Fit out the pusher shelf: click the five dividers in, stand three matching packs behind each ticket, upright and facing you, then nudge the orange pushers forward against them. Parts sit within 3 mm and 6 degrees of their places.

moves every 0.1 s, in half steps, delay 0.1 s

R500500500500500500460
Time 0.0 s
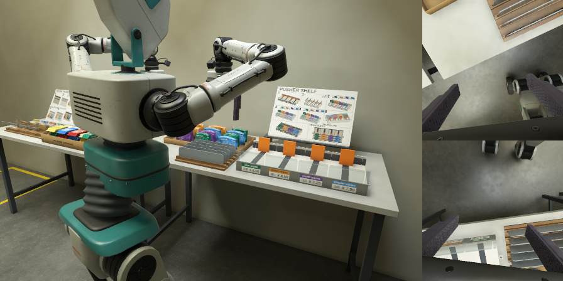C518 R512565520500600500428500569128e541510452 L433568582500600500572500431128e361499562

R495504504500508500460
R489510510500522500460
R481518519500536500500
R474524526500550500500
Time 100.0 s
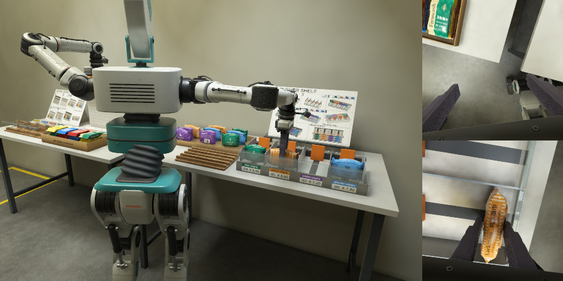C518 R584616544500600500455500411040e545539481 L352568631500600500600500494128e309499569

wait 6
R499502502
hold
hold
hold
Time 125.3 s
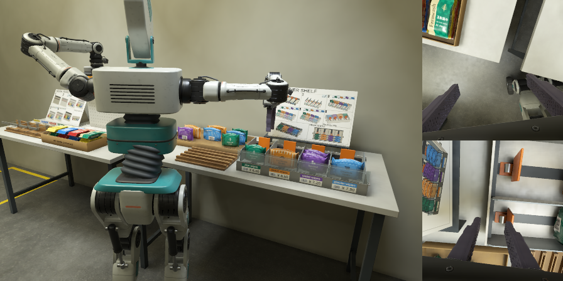C518 R579600604500600500450500414046e567540528 L352568631500600500600500494128e309499569

R437500602500502500500
R435500601503504499500e490504595
R435500601e483500595
R435500601500502500500e474500602
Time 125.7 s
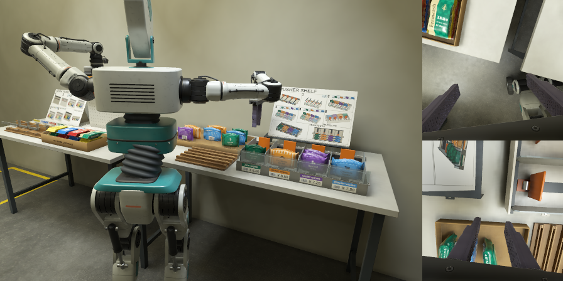C518 R565600626500600500447500415046e566542549 L352567631500600500600500494128e309499569

R435500601500502500500e465500601
R434498602
R435500601503502499500
R435500601503504499500
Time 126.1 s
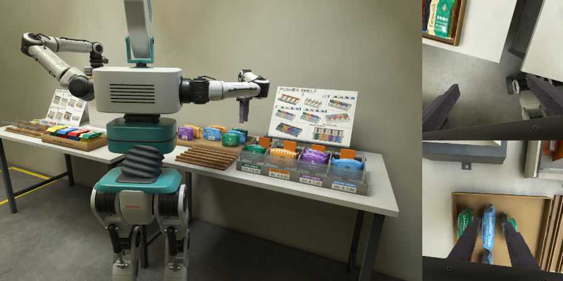C518 R550600649500600499446499416046e558542572 L352568631500600500600500494128e309499569

R436500599
R440500592501502498500
R454500573
R469500549
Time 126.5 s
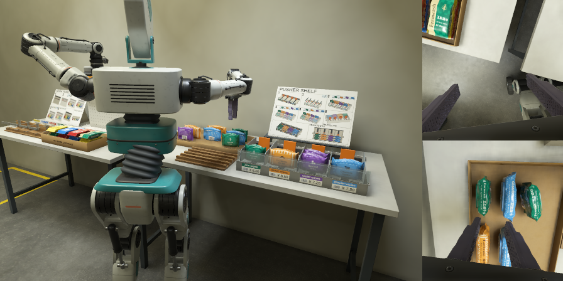C518 R536600669500600499444499417046e541541593 L352568631500600500600500494128e309499569

R487500525502502501500
hold
hold
hold
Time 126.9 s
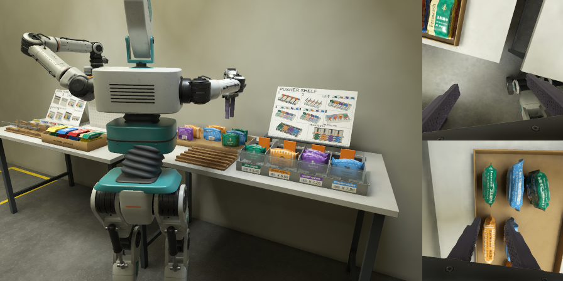C518 R533600674499600500444499417046e533540599 L352568631500600500600500494128e309499569

B500500502
B500500511
B500500527
R497500501 L498500499 B500500540
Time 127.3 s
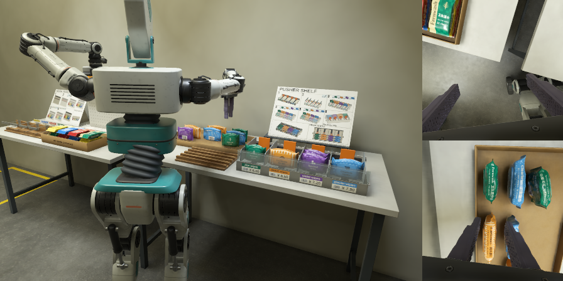C518 R530600676499600500446500416046e532540600 L350568629500600500600500496128e309499567

R494500501 B500500541
L498500499 B500500528
R503500499
R506500499 L503500502
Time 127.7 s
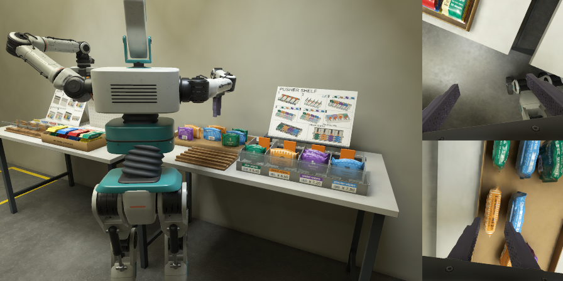C518 R513600686500600500454500411046e523540611 L339568620500600500600500506128e305499554

hold
R500500500 L500500500
hold
hold
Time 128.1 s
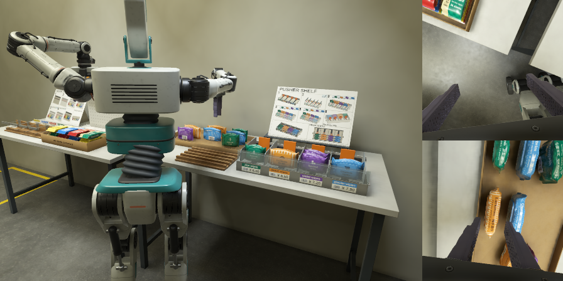C518 R515600685500600500454500411046e524540611 L340568621500600500600500506128e305499554

hold
R500516500
R500532500
R502536501
R502528501
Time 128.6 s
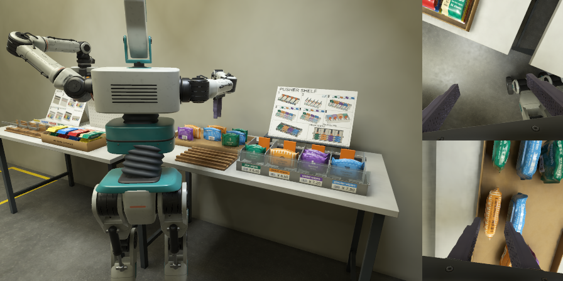C518 R515603685500600500454500411046e524542611 L340568620500600500600500506128e305499554

R502516501
hold
hold
hold
R498522499501500498500
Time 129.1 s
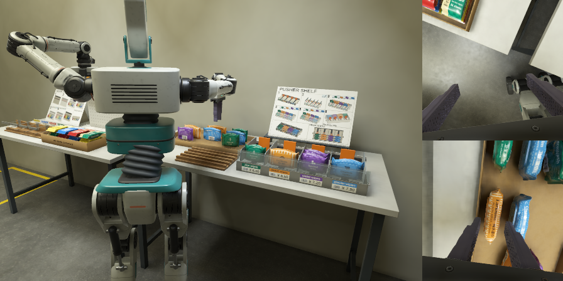C518 R515607685500600500454500411046e524544611 L340568621500600500600500506128e305499554

R498546499
R498558499
R500558500
R500554500
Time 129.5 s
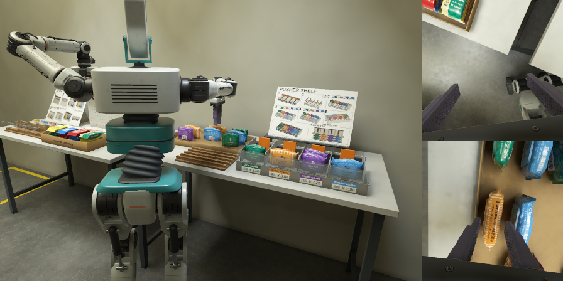C518 R515615685500600500454500411046e524547611 L340568621500600500600500506128e305499554

R500542500
R500524500
hold
hold
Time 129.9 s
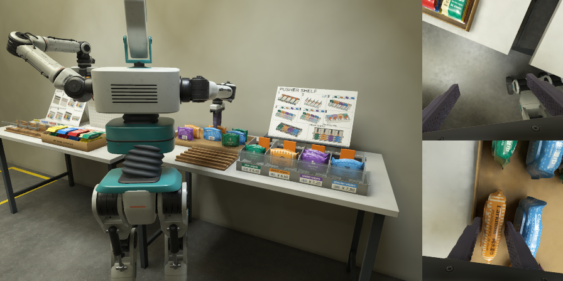C518 R515625685500600500454500411046e523551611 L340568621500600500600500506128e305499554

hold
R500498500500500500492
hold
R500500500
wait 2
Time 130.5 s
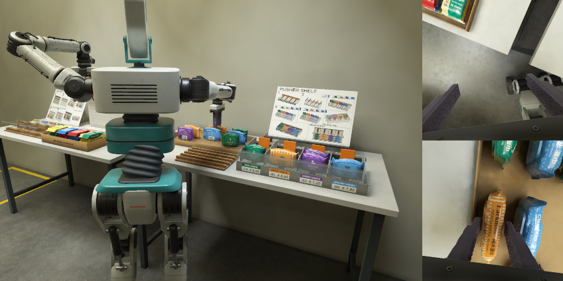C518 R515625685500600500454500411044e523551611 L340568621500600500600500506128e305499554

hold
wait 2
R500474500
R500444500
R499410502
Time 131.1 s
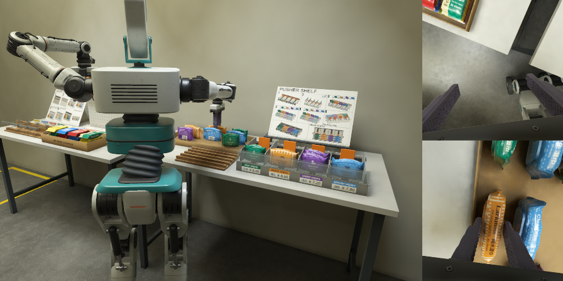C518 R515623685500600500454500411040e524551611 L340568621500600500600500506128e305499554

R499390497500498500500
R505382489500492500500
R516392475500484500500
R530430448499464502500
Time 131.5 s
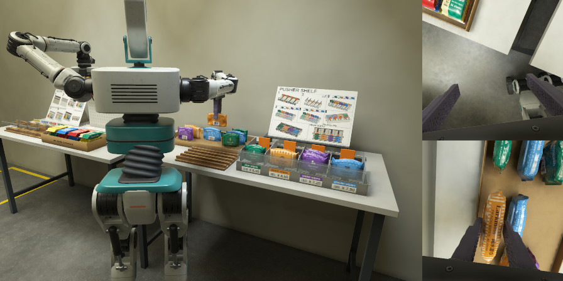C518 R515601684501600500457501410040e526541610 L340568621500600500600500506128e305499554

R544470426499448502500
R550492416498442499500
R550498413498440499500
R550500413499438502500
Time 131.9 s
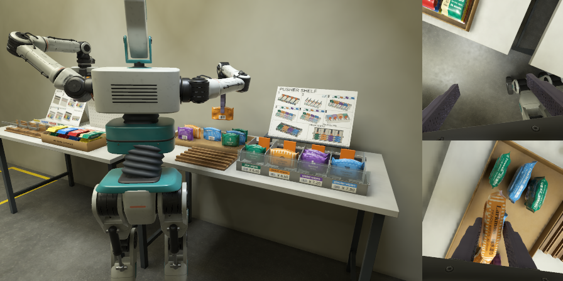C518 R524591670501600501489501401040e542538598 L340568621500600500600500506128e305499554

R551500411499438502500
R551498411497440501500
R550498413498440499500
R548500415498440499500
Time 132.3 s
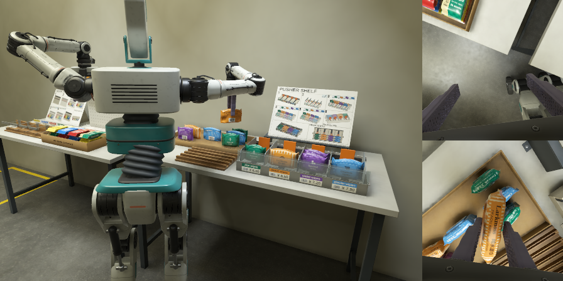C518 R535591651500600501535500406040e556540580 L340568621500600500600500506128e305499554

R550500413497440501500
R550498413497440501500
R550496416499440502500
R550496416500440500500
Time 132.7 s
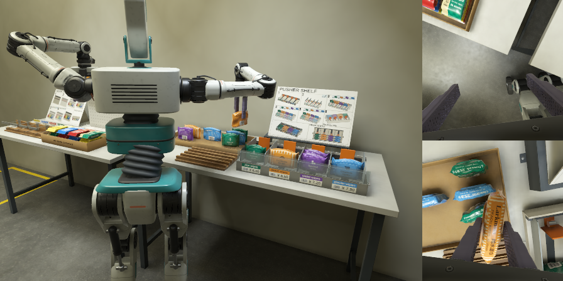C518 R546591632501600500573500432040e563540561 L340568621500600500600500506128e305499554

R548498415498438499500
R550498413498438499500
R550498413497440501500e498504412
R550498413499440502500e492506415
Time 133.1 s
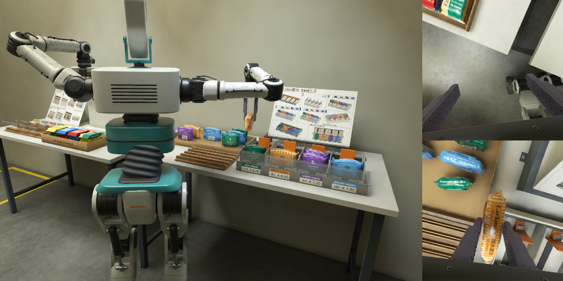C518 R557590613501600501596500472040e566539540 L340568621500600500600500506128e305499554

R550498416500440500500e489508420
R550498416498440499500e480500419
R548498415498438499500e474476420
R548496415498438499500e470466423
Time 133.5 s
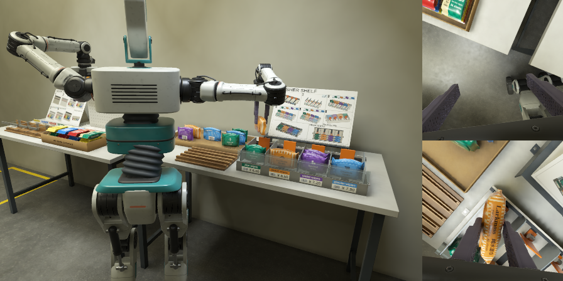C518 R568590594500600501599500517040e563541521 L340568621500600500600500506128e305499554

R550496413498440499500e468470430
R551496414500440500500e466476437
R550498416498440499500
R547498416498440499500
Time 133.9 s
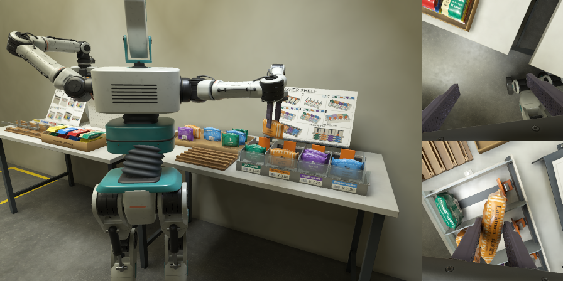C518 R578590578500600500584500554040e556534505 L340568621500600500600500506128e305499554

R544498422497444501500
R535498440497456501500
R524498458500470500500
R513498480500484500500
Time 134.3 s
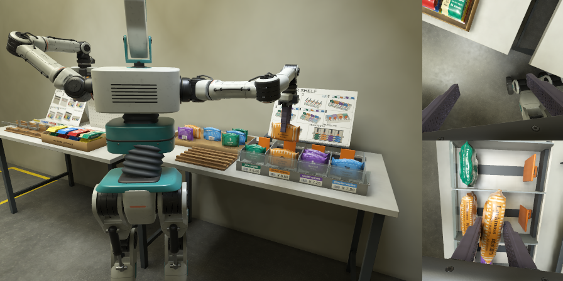C518 R589589559500600500551500586040e550534496 L340568620500600500600500506128e305499554

hold
hold
hold
R499524502e499514497
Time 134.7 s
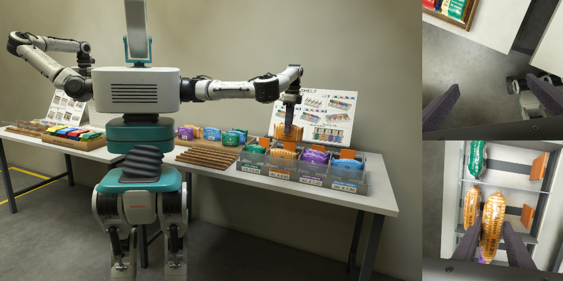C518 R591589557500600500545500589040e549534495 L340568621500600500600500506128e305499554

R499552502
R499568502
R500572500
R500568500501500498500e499522497
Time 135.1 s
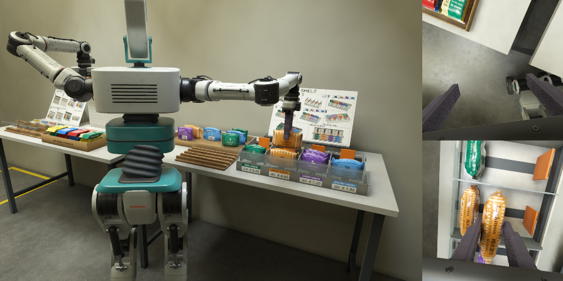C518 R591599557500600500545500589040e549537495 L340568621500600500600500506128e305499554

R500560500
R498548499
R498538499
R500520500
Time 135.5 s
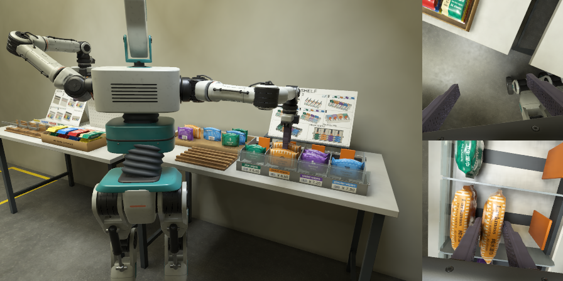C518 R591612557500600500545500589040e549540494 L340568621500600500600500506128e305499554

hold
R500500500
hold
R500500500500500500506
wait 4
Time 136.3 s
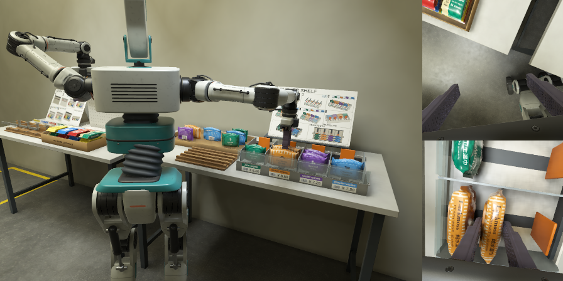C518 R591616557500600500545500589040e549541494 L340568621500600500600500506128e305499554

hold
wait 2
R500474500
R497446505e498490499
R482430524500498500500e506488509
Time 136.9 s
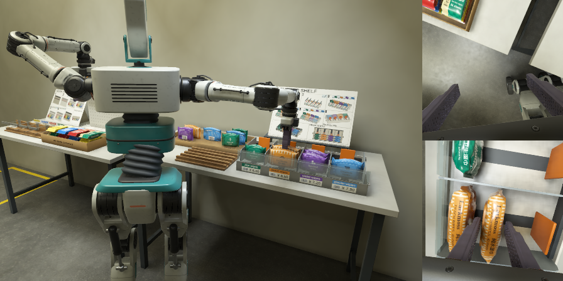C518 R591613557500600500545500589046e549540494 L340568621500600500600500506128e305499554

R468432548500496500500e515486521
R452460574500494500500e526488537
R438490591499492502500e535500553
R434502598499490502500e540502565
